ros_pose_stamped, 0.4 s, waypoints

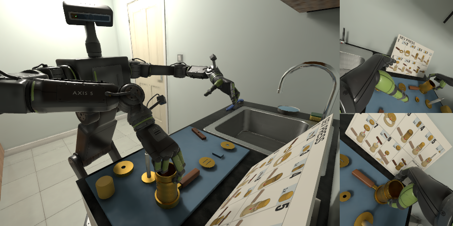R 551 -207 111, 1 0 -100, 99 -14 1, 53, tips 15 11 124, 24 79 126, 6 80 125, -10 42 56, -22 41 51. L 582 169 235, -7 -90 -43, -100 7 0, 96, tips 15 12 123, 21 -106 124, 4 -106 125, -13 -107 122, -28 -104 102. Base. Camera 743 -488 420, -49 79 -37, 85 52 -3
right_pose: {position: {x: 0.5512, y: -0.2070, z: 0.1115}, orientation: {x: 0.755, y: 0.655, z: 0.003, w: 0.003}}
right_gripper: {position: 0.0528}
right_thumb: {thumb_x: 0.0150, thumb_y: 0.0115, thumb_z: 0.1243}
right_index: {index_x: 0.0241, index_y: 0.0789, index_z: 0.1255}
right_middle: {middle_x: 0.0062, middle_y: 0.0797, middle_z: 0.1251}
right_ring: {ring_x: -0.0104, ring_y: 0.0424, ring_z: 0.0559}
right_little: {little_x: -0.0218, little_y: 0.0414, little_z: 0.0508}
left_pose: {position: {x: 0.5822, y: 0.1693, z: 0.2348}, orientation: {x: 0.574, y: -0.620, z: 0.365, w: 0.391}}
left_gripper: {position: 0.0960}
left_thumb: {thumb_x: 0.0150, thumb_y: 0.0120, thumb_z: 0.1231}
left_index: {index_x: 0.0211, index_y: -0.1057, index_z: 0.1242}
left_middle: {middle_x: 0.0040, middle_y: -0.1062, middle_z: 0.1253}
left_ring: {ring_x: -0.0125, ring_y: -0.1069, ring_z: 0.1215}
left_little: {little_x: -0.0281, little_y: -0.1044, little_z: 0.1022}
base: {forward: 0.0000, left: 0.0000, turn_left: 0.000}

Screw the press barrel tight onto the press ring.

right_pose: {position: {x: 0.5490, y: -0.2063, z: 0.1043}, orientation: {x: 0.956, y: 0.292, z: -0.004, w: -0.003}}
right_gripper: {position: 0.0380}
right_thumb: {thumb_x: 0.0180, thumb_y: 0.0384, thumb_z: 0.1194}
right_index: {index_x: 0.0228, index_y: 0.0657, index_z: 0.1234}
right_middle: {middle_x: 0.0063, middle_y: 0.0647, middle_z: 0.1220}
right_ring: {ring_x: -0.0106, ring_y: 0.0427, ring_z: 0.0558}
right_little: {little_x: -0.0211, little_y: 0.0406, little_z: 0.0513}
left_pose: {position: {x: 0.5826, y: 0.1696, z: 0.2346}, orientation: {x: 0.574, y: -0.620, z: 0.365, w: 0.392}}
left_thumb: {thumb_x: 0.0150, thumb_y: 0.0119, thumb_z: 0.1231}
base: {forward: 0.0000, left: -0.0001, turn_left: 0.000}
